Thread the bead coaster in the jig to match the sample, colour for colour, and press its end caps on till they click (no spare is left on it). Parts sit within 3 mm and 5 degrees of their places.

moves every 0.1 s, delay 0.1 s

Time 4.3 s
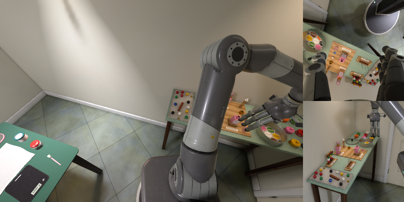C551 R646644332500600500401500490152t500408676i530590678m500590678r470590678e551549331

hold
B505500500
B518500500
B534500500
B544500500
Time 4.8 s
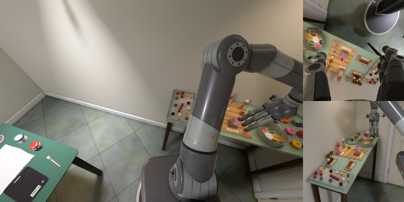C551 R646644332500600501401500490152t500408676i530590678m500590678r470590678e551549330

B546500500
B540500499
B527500499
B511500500
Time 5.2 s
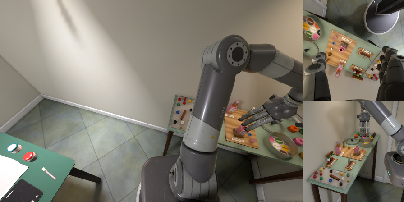C551 R646644332500600500401500490152t500408676i530590678m500590678r470590678e551549329

hold
hold
hold
hold
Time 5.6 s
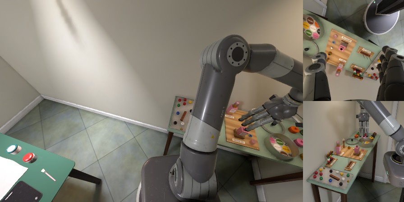C551 R646644332500600500401500490152t500408676i530590678m500590678r470590678e551549332

hold
hold
hold
Ri500507497r500507497
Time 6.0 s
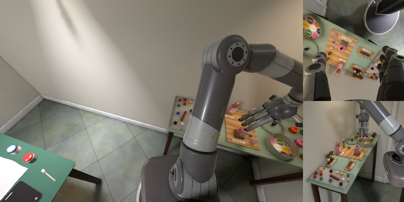C551 R646644332500600500401500490152t500408676i530590678m500590678r470590678e551549331

Ri500517491r500517491
Ri500523487r500523487
Ri500522486r500522486
Ri500516489r500516489
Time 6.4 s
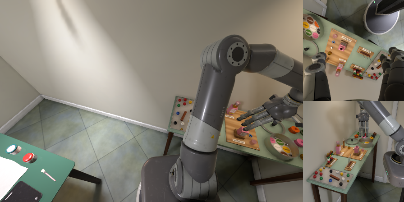C551 R646644332500600500401500490152t500408676i530608669m500590678r470608669e551549331

Ri500511492r500511492
Ri500507495r500507495
Ri500505496r500505496
R499500501t500505500m500495500
R494500505t500512500m500488500
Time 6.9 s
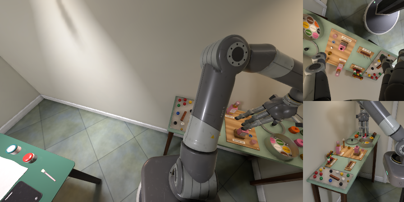C551 R646644332500600500401500490152t500407676i530624658m500590678r470624658e551549331

R487500510t500511500m500489500
R476503521500499500500t500510499m500490499
R468507532499496500500t500508499m500490499
R464511538497490500500t500507500m500489500
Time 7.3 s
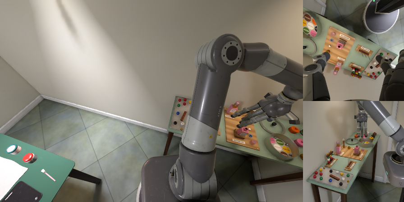C551 R640645337500600500401500489134t500419676i530625657m500577678r470625657e545549332

R462512540496485499500t500507500m500488500
R462513541496482499500t500507500m500488500
R463514541496481499500t500507500m500488500
R464515540496481499500t500508500m500488500
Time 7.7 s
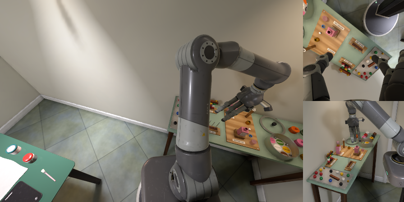C551 R624650354502600495405500469111t500428676i530625657m500563678r470625657e531551335

R465515540496480498500t500508499m500488500e477507503
R465516540496480498500t500509500m500488500
R465517540496480498500t500509500m500488500
R465518540497479497500t500510500m500488500
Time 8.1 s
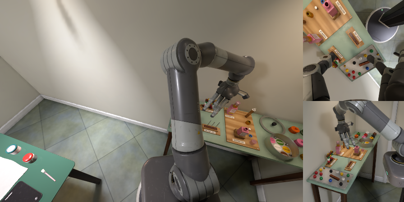C551 R609657371507599490418500442089t500436676i530625657m500549678r470625657e520555337

R466518539497479496500t500510500m500488500
R466518538497479496500t500510500m500488500
R467520538498478496500t500511500m500489500
R468521538498478496500t500511500m500495500
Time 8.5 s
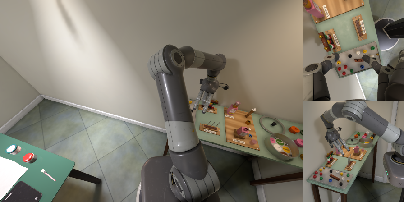C551 R595664386515598488438500422067t500446676i530625657m500536678r470625657e510561340

R469522538498478496500t500512500m500496500
R469524537499478496500t500512500
R470525537500478495500t500512500
R472527536500478495500t500501499m500498499
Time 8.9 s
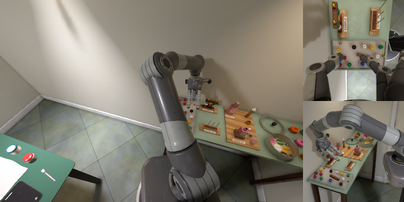C551 R580675405526596491471499404045t500459676i530625657m500528678r470625657e502570342

R474529534500478495500t500506498i500497503m500489497r500497503
R476532533501478495500t500505500i500501500m500501500r500501500
R479535531501478495500t500504500m500503501
R485537526502480495500t500504501i500501499r500501499
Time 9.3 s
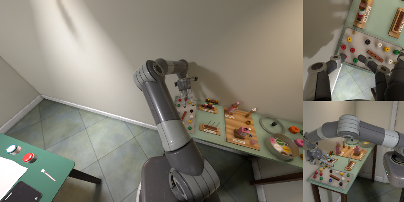C551 R568687421535594501505499400032t500466675i530624658m500522676r470624658e496580345

R492536521502483496500t500503499i500499501m500494498r500499501
R497528512502489498500t500509497i500496504m500484495r500496504
R500518505502494499500t500501500i500501499m500502500r500501499
R501508501m500507502
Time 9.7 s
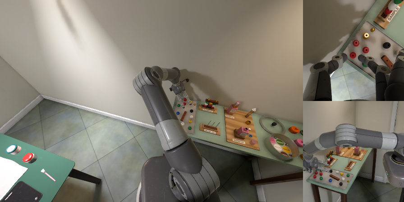C551 R563701430539592510528499404030t500470675i530623658m500523677r470623658e495589348

hold
hold
R501499500
hold
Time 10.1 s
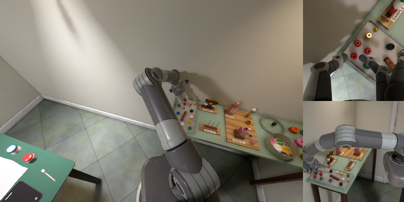C551 R563705431539591513531500405032t500471676i530624657m500527678r470624657e495590348

hold
R500505499
R500514497e503504503
R500519497
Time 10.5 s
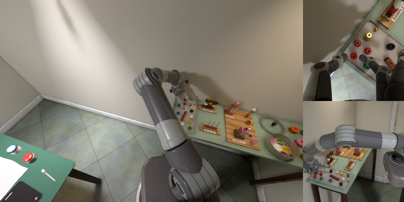C551 R563706430539591513531500405032t500471676i530625657m500527678r470625657e495590349

R501519498
R501516500
R500513500
R500509500t500504500m500496500
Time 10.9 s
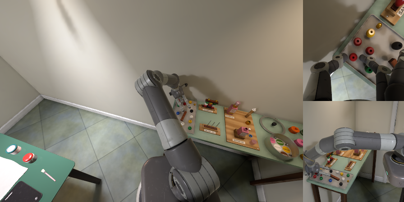C551 R563714430539591513531500405033t500471676i530625657m500527678r470625657e496594350

R500506500
Rt500504500m500496500
Rt500504500m500496500
Rt500501500m500499500
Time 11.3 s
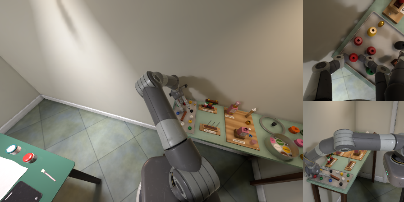C551 R563716430539591513531500405026t500474676i530625657m500523678r470625657e496596351

Rt500503499i500499501m500495498r500499501
Rt500506498i500495504m500490496r500495504
R500496499t500509497i500493506m500486495r500493506
R500490499500499500500i500493506r500493506
R502481497500492500500t500509497i500492506r500492506
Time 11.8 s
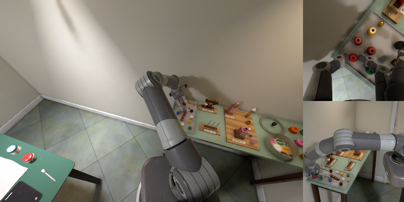C551 R563716430539591513531500405023t500475676i530620661m500522677r470620661e496595351

R506474492500483500500i500492506r500492506
R511471484500477500500i500492506r500492506
R514473477499474501500i500492505r500492505
R517477474499473501500i500493505r500493505
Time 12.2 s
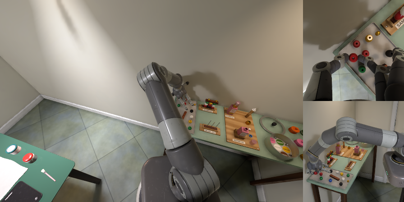C551 R566705426535591522552500415022t500475675i530612667m500521677r470612667e501579347

R518481474500474500500
R517484475500475500500i500496502r500496502e559458479
R514487478500479501500i500501499r500501499e554468480
R513489480499482501500
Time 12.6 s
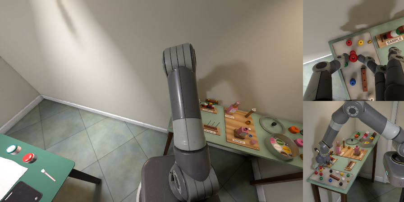C551 R573697415524591533581500442022t500475675i530605672m500521677r470605672e525556339

R513491482499483500500i500499501r500498501
R513492482500483501500
R513493481500483501500i500497501e549487476
R514492481500483501500i500503498r500497501
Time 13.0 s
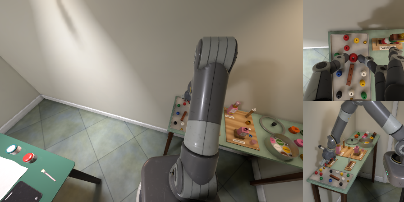C551 R578693407515591538594500465022t500475675i530605672m500521677r470603673e547547330

R513493482500483501500i500503498
R514493481500483501500i500498501r500498501
R514493480500482501500t500509497i500498501r500496502e534495474
R515493479499481501500
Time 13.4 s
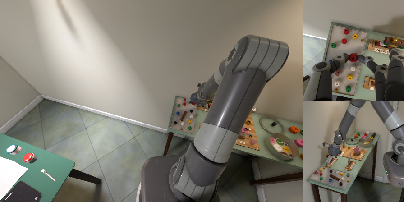C551 R584689399504591541600500491022t500475675i530605672m500521677r470600674e566544319

R517493475499477500500i500498501e529498474
R521493471500473500500e531499471
R523493469500471501500e529501471
R523493469500471501500i500498501r500498500e527504474
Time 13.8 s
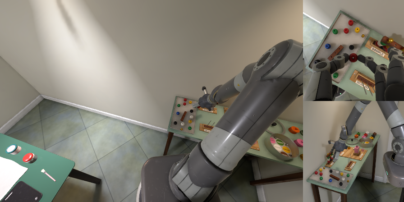C551 R591686388491592539597499524022t500475675i530602673m500521677r470597676e578542307

R522495469500470501500e524506479
R522496469499469501500e522508484
R522498471499469501500i500498501
R521500473499469500500
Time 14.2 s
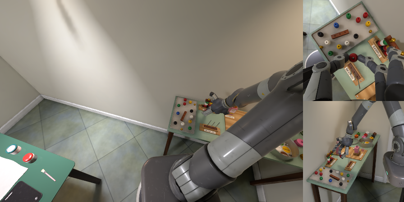C551 R600683375474591531576499565022t500475675i530601674m500521677r470595676e589544297

R517503477499470500500
R513505482499472500500
R508506489499479500500
R504506495499487500500
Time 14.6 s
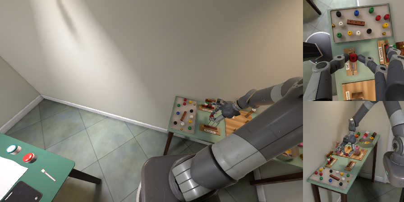C551 R608684364463591517540499591022t500475675i530599675m500521677r470595676e596549295

R501503499499494500500
R500501500500498500500
hold
hold
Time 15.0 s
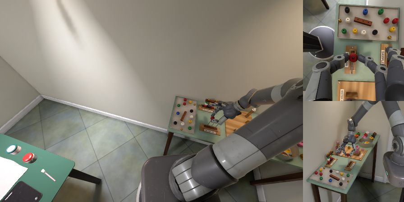C551 R609685363461591512529500596022t500475675i530599675m500521677r470595676e599552296

R500503500498500500500
R499505500
R499507500
R500507499
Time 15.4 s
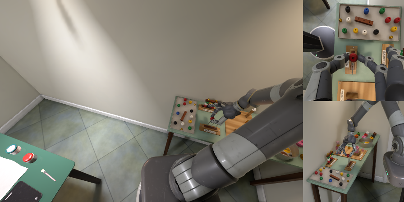C551 R609686363461591510528501596022t500475675i530599675m500521677r470595676e599552297

R500508499
R499510500
R499514501
R500518500
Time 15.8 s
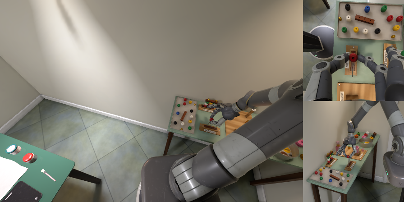C551 R608690363461591510529502596022t500475675i530599675m500521677r470595676e600554298

R500524500
R500529500500500499500
R500530500
R500527500
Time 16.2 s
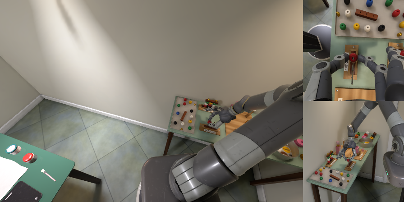C551 R608701363461592510528502596022t500475675i530599675m500521677r470595676e604561302

R500521500
R500515499t500507498i500499500m500491498
R500509499500500500500t500502499m500497499
R500504500t500499500i500501500m500501500
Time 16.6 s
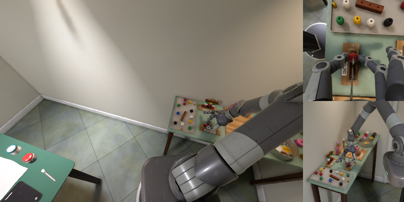C551 R608710363461592510528502596023t500475675i530599675m500522677r470595676e608567304

Rt500498500i500501500m500502500
R500501500t500497500m500502500
R500500500
Ri500501499r500502499
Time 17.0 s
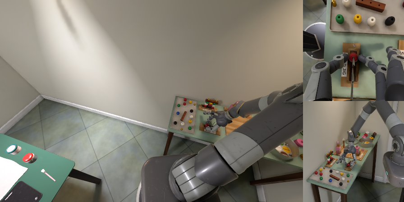C551 R609712363461592510528502596028t500473675i530599675m500524678r470595676e609568305

R500498500t500498500i500512492m500502500r500514493
R500493500i500515491r500520489
R500484500i500516489m500502500r500517490
R500468500i500514489r500515490
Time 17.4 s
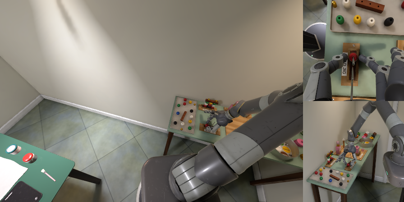C551 R609709363461592510528502596031t500471676i530612667m500526678r470610668e608567304

R496457501i500509492r500512491
R481465506499499497500i500511491
R465482513497498493500r500504496e471475510
R458498528496497488500e473487522
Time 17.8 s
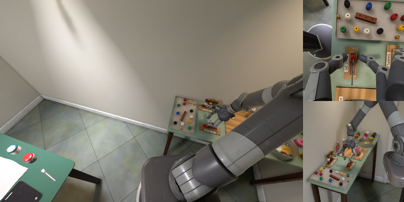C551 R603695365465593509528501596032t500471676i530620661m500527678r470623658e600556302

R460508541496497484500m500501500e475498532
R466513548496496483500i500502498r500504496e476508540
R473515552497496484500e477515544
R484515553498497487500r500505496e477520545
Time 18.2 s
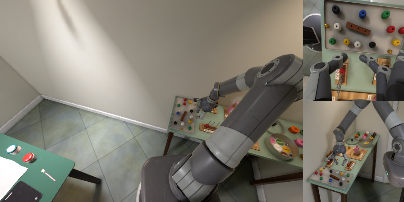C551 R588698382486599502523501597033t500471676i530624658m500527678r470621661e589554314

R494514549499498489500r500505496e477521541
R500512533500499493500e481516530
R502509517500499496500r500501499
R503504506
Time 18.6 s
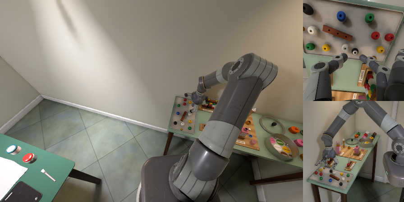C551 R585704399499600500521501598033t500471676i530623659m500528678r470624658e580563331

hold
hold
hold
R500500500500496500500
